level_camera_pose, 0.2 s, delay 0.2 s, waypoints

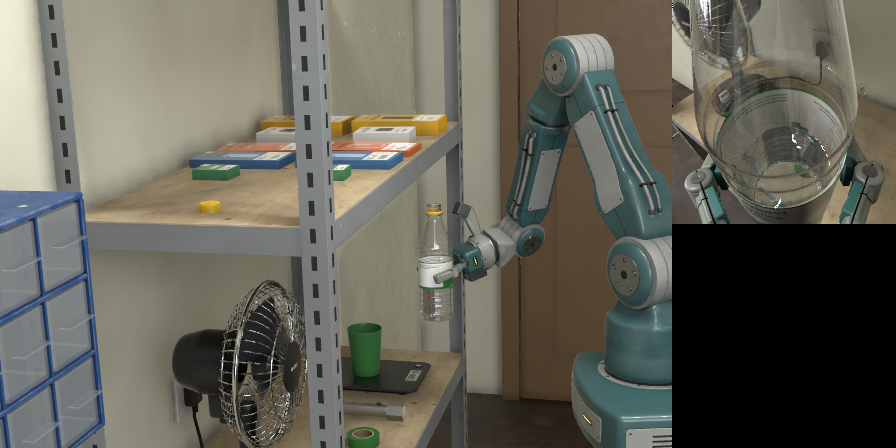R 146 546 1910, -90 25 -36, -37 2 93, 57. Camera 862, -1 23 97, 100 4 0
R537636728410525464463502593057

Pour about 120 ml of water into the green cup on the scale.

R542618710415526455454501589052
